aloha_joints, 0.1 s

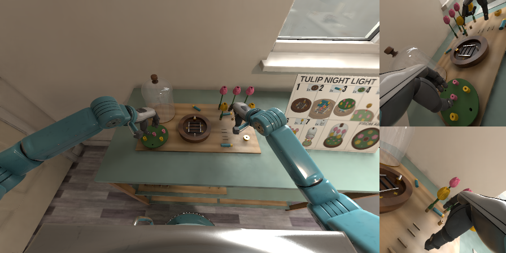R joints 24 26 -25 109 14 -64 26, 549 -184 59, 23 8 -97, 96 14 24, 61, tips 15 -5 125, 15 99 126, 6 44 74. L joints 47 48 -55 118 39 -68 35, 479 169 74, 0 0 -100, -91 42 0, 28, tips 15 -25 124, 23 -68 125, 6 -68 125. Torso joints 302. Base. Camera 144 2 548, 59 1 -80, 2 -100 0
[0.824, 0.830, -0.962, 2.052, 0.680, -1.181, 0.611, 0.29, 0.015, -0.025, 0.124, 0.023, -0.068, 0.125, 0.006, -0.068, 0.125, 0.425, 0.449, -0.435, 1.904, 0.244, -1.114, 0.450, 0.63, 0.015, -0.005, 0.125, 0.015, 0.099, 0.126, 0.006, 0.044, 0.074, 0.302, 0.000, 0.000, 0.000]

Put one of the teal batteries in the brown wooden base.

[0.824, 0.830, -0.962, 2.052, 0.680, -1.181, 0.611, 0.29, 0.015, -0.025, 0.125, 0.023, -0.068, 0.125, 0.006, -0.068, 0.125, 0.425, 0.449, -0.435, 1.904, 0.244, -1.114, 0.450, 0.50, 0.015, 0.005, 0.122, 0.015, 0.087, 0.121, 0.007, 0.044, 0.074, 0.302, 0.000, 0.000, 0.000]
